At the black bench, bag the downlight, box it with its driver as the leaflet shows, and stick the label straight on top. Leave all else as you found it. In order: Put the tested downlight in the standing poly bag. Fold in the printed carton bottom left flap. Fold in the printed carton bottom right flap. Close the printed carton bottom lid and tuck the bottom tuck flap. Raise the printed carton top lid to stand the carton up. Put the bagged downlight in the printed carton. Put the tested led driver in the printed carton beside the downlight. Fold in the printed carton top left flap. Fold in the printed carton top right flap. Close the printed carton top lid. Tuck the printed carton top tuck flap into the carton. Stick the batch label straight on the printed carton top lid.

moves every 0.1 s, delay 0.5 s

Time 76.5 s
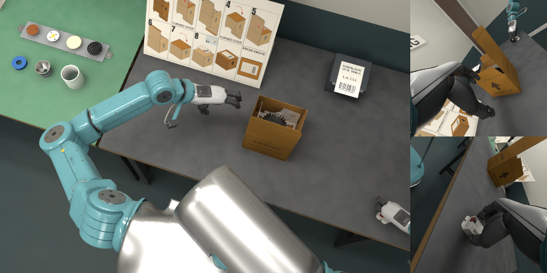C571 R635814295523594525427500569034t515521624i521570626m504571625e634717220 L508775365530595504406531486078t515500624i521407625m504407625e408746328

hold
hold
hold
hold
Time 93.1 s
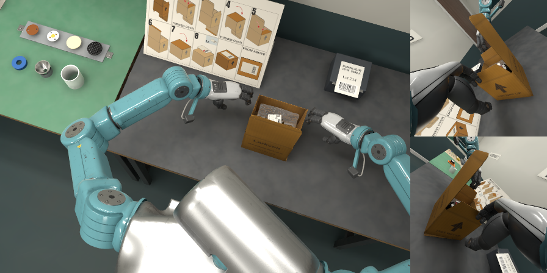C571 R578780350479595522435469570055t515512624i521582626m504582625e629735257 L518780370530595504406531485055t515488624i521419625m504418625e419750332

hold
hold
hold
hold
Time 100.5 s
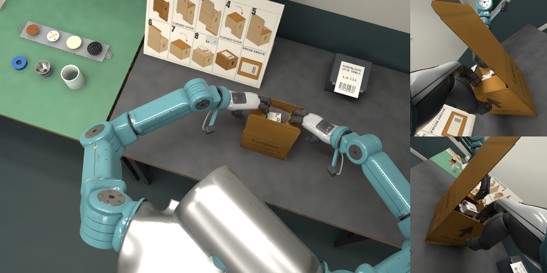C571 R568791353479595523435469569056t515512624i521582626m504583625e623742262 L532788365531595505406531485056t515488624i521417625m504418625e430756331

R510493524494504505500e494496519 L490467499
R507503529494505506500 L474475496500499498500
R504509530494506506500 L459482493501499497500
R497512526494506506500 L452487489501499497500
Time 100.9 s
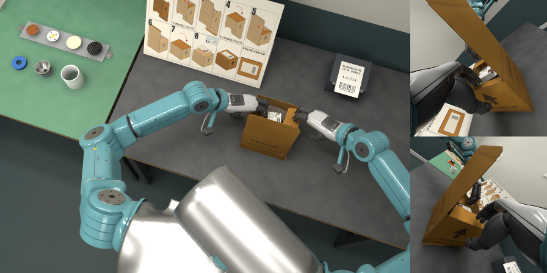C571 R570780354478595522436469570055t515512624i521582625m504582626e626738262 L531787365530595505406531485056t515488624i521418625m504418625e429756331

R493516521494505506500 L456487485500499497500
R493520512496504504500 L467486478500499497500
R493522502498503502500 L479484470500499497500
R495522496 L493482462500499497500
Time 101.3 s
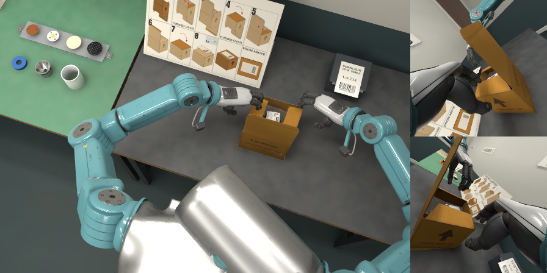C571 R573780365471595515443470577055t515512624i521582626m504582626e621738272 L520776364532594506407533484055t515488624i521418625m504418625e418751330

R497521494 L505482458500499497500
R499513496500500500500 L517485461500499498500
L528489467500499497500
L538494474500499497500
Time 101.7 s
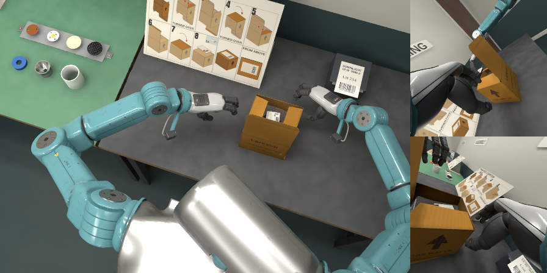C571 R569788370466593511450472582055t515512624i521582626m504582626e615742277 L506770355537593508409537482055t515488624i521418625m504418625e401745322

L544498479500499497500
L542499484501499498500
L535500488501499498500
L525500491
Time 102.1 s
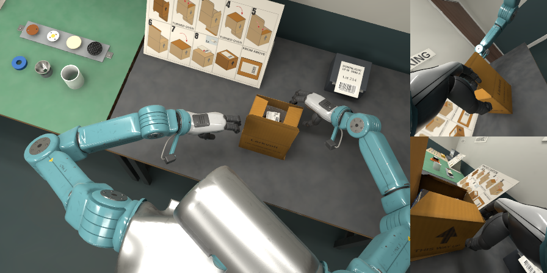C571 R569794368466593511450472582055t515512624i521582626m504582626e614745276 L512763339540591509411541481055t515488624i521418625m504418625e403750320

L518500493
L511500496500500499500
L506500498
hold
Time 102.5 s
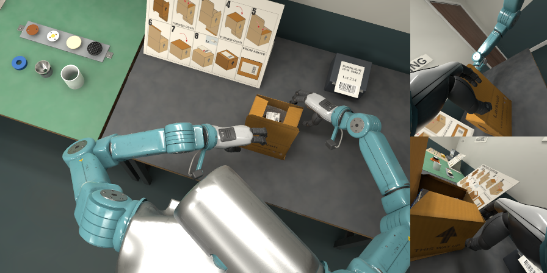C571 R569794368466593511450472582055t515512624i521582626m504582626e614745276 L529763332543590510413544480055t515488624i521418625m504418625e422762322

hold
hold
hold
hold
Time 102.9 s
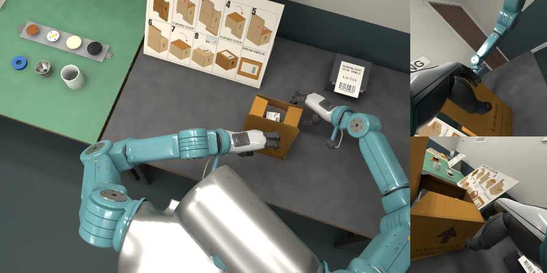C571 R569794368466593511450472582055t515512624i521582626m504582626e614745276 L535763330544589510413545480055t515488624i521418625m504418625e429765322

hold
hold
hold
hold
hold
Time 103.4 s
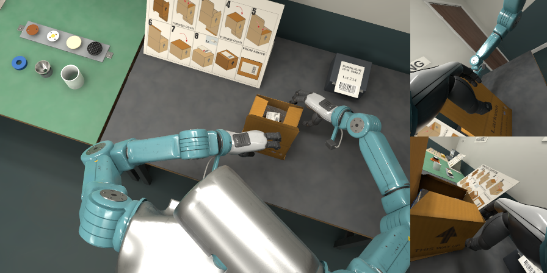C571 R569794368466593511450472582055t515512624i521582626m504582626e614745276 L535763330544589510413545480055t515488624i521418625m504418625e429765321

hold
hold
hold
hold
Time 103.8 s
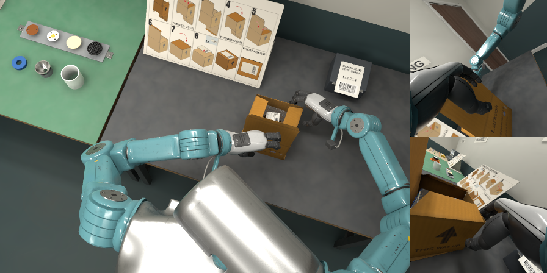C571 R569794368466593511450472582055t515512624i521582626m504582626e614745276 L535763330544589510413545480055t515488624i521418625m504418625e429765321

hold
hold
hold
hold
hold
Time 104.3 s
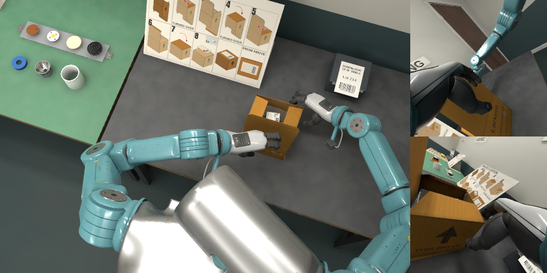C571 R569794368466593511450472582055t515512624i521582626m504582626e614745276 L535763330544589510413545480055t515488624i521418625m504418625e429765321

hold
hold
hold
hold
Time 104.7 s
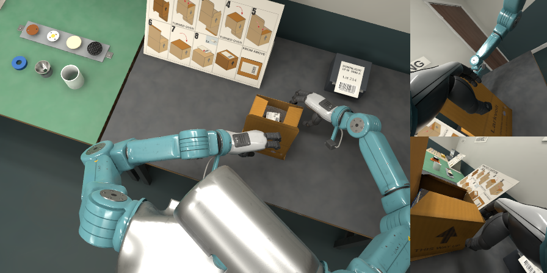C571 R569794368466593511450472582055t515512624i521582626m504582626e614745276 L535763330544589510413545480055t515488624i521418625m504418625e429765321

hold
hold
hold
hold
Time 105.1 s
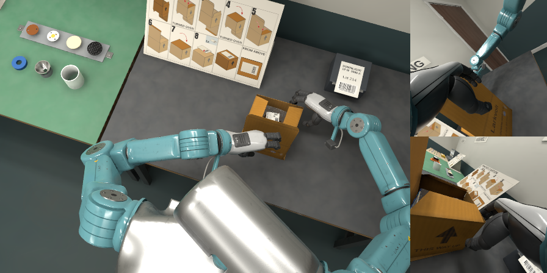C571 R569794368466593511450472582055t515512624i521582626m504582626e614745276 L535763330544589510413545480055t515488624i521418625m504418625e429765321

hold
hold
hold
hold
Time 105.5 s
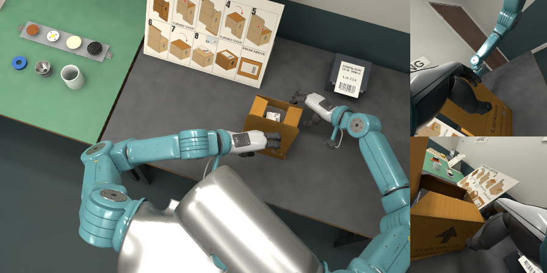C571 R569794368466593511450472582055t515512624i521582626m504582626e614745276 L535763330544589510413545480055t515488624i521418625m504418625e429765321

hold
hold
hold
hold
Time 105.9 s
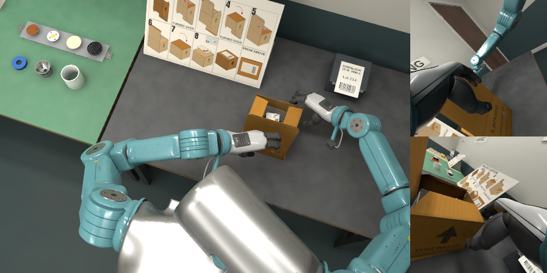C571 R569794368466593511450472582055t515512624i521582626m504582626e614745276 L535763330544589510413545480055t515488624i521418625m504418625e429765321

hold
hold
hold
hold
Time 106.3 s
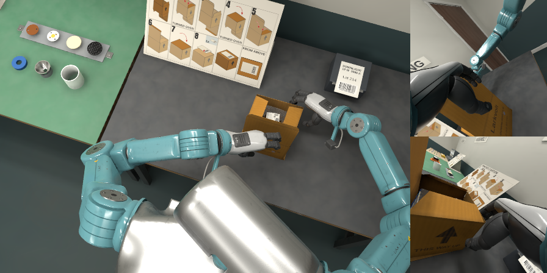C571 R569794368466593511450472582055t515512624i521582626m504582626e614745276 L535763330544589510413545480055t515488624i521418625m504418625e429765321

hold
hold
hold
hold
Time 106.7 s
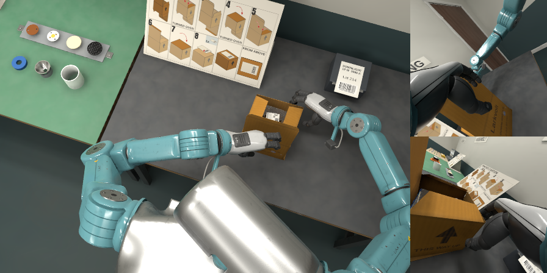C571 R569794368466593511450472582055t515512624i521582626m504582626e614745276 L535763330544589510413545480055t515488624i521418625m504418625e429765321

hold
hold
hold
hold
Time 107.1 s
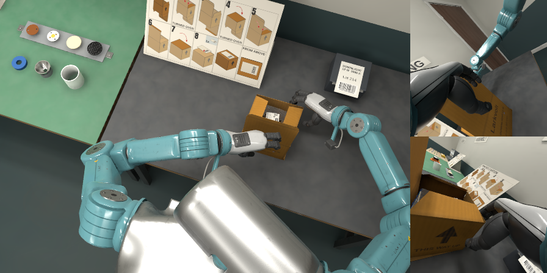C571 R569794368466593511450472582055t515512624i521582626m504582626e614745276 L535763330544589510413545480055t515488624i521418625m504418625e429765321

hold
hold
hold
hold
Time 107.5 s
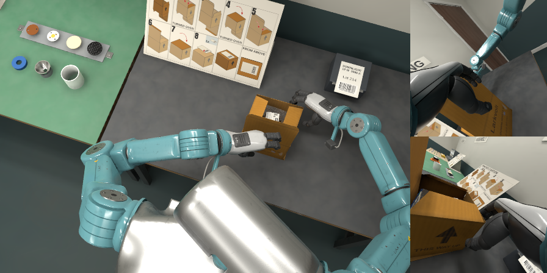C571 R569794368466593511450472582055t515512624i521582626m504582626e614745276 L535763330544589510413545480055t515488624i521418625m504418625e429765321

hold
hold
hold
hold
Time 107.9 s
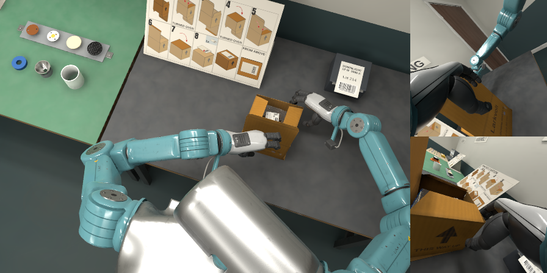C571 R569794368466593511450472582055t515512624i521582626m504582626e614745276 L535763330544589510413545480055t515488624i521418625m504418625e429765321

hold
hold
hold
R495500501t500498500i500502500m500502500 L500499511500499500500t500501500i500499500m500499500
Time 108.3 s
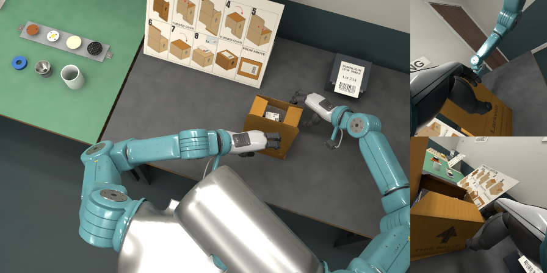C571 R569794368466593511450472582055t515512624i521582626m504582626e614745276 L535763330544589510413545480055t515488624i521418625m504418625e429765321

R491500502500499500500t500497500i500503500m500503500 L501497522500498500500t500507500i500493500m500493500
R493500502i500503500 L504499525500495499500
R498501500t500498500m500502500 L509501522501493499500m500494500
L513504519501492499500
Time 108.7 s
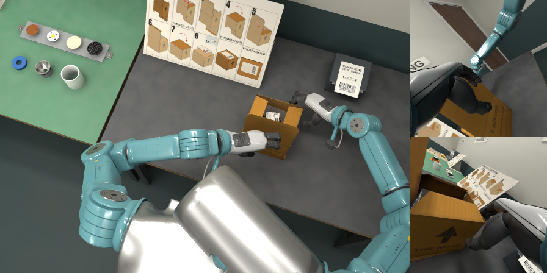C571 R569794368466593511450472582055t515512624i521582626m504582626e614745276 L535763330544589510413545480055t515488624i521418625m504418625e429765321

L513506519500491499500
L513510518500489499500
L513511517501487499500
L513513514501486499500
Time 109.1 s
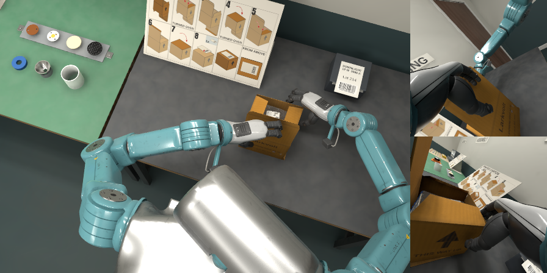C571 R566794369466593511449472581060t515509624i521585626m504585625e613745277 L537762339544589513415546474068t515494624i521412625m504412625e430764323

L512516512501486499500
L511520508500488500500
R500500502 L508523503500490501500m500499500
R503500509504500499500 L504523496499494502500
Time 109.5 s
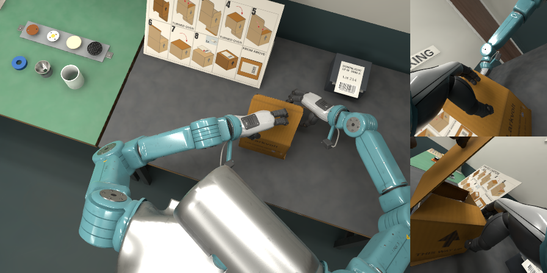C571 R566794368466593511449472582061t515509624i521585626m504585625e613745277 L542766347543588520421547462069t515495624i521411625m504411625e438768320

R505500517507500498500 L500522491499497502500
R506498519509499495500 L497519490499499502500
R505495518510499493500 L496519491
R504489513509500492500e504491504 L499516495499500501500
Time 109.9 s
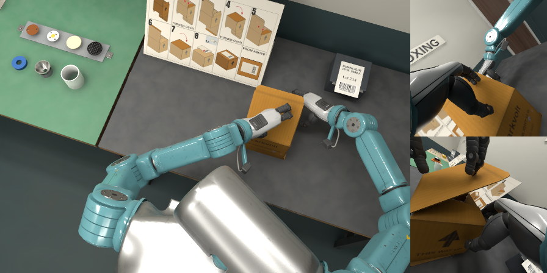C571 R566794369466593511449472582061t515509624i521585626m504585625e613745277 L547774351539588527429547449069t515495624i521411625m504410625e445773313

R502482507507500491500 L500510497499500501500m500501500
R500476501504500490500 L500508499499500501500
R498475496502500491500 L500507500499500501500m499502500
R496478490502500492500 L502506501498501502500
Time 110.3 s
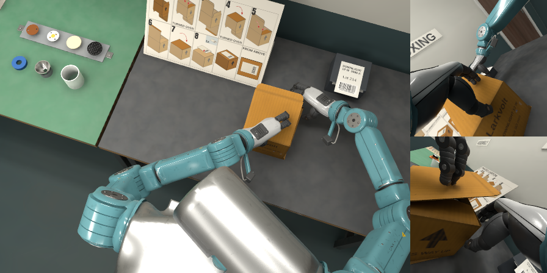C571 R569793376472593521446466577061t515509624i521585626m504585625e610746280 L546782347535589527429545446069t515495624i521411625m504409625e445776307

R495485484503501493500 L504506501
R494493484503501495500 L504504501499500501500m500502500
R494499486502500497500
R496502491 L501500501m501501500
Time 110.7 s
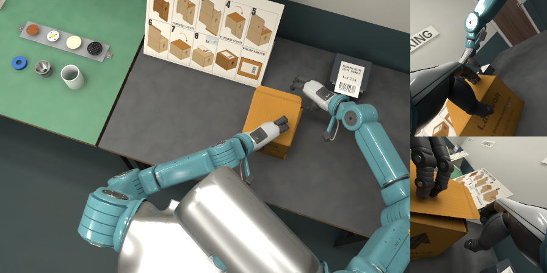C571 R569784378484595528442468575061t515509624i521585626m504585625e615739280 L546785346534590526428543445070t515495624i521411625m504409625e444776306

hold
R499501499500500500500 Lm501500500
hold
R500500500
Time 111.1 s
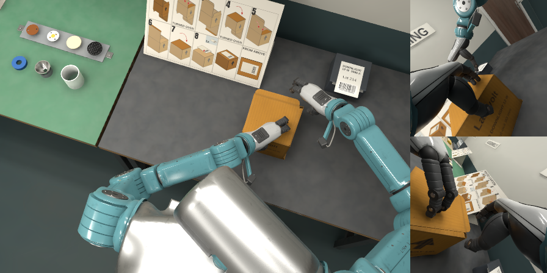C571 R567780372492594532440470574061t515509624i521585626m504585625e619737276 L547787346533591525427541445069t515495624i521411625m503411625e446776307

hold
Lm500499500
hold
hold
